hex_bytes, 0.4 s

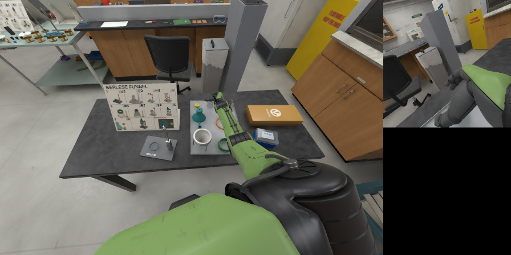R 132 631 697, -56 57 60, 73 0 68, 70, tips 15 5 125, 24 89 125, 6 89 125, -10 40 66. Base. Camera 730, 0 83 56, 100 0 0

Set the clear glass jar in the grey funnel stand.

6C48237F0800800800444800800800800800800800800800800800800800800800
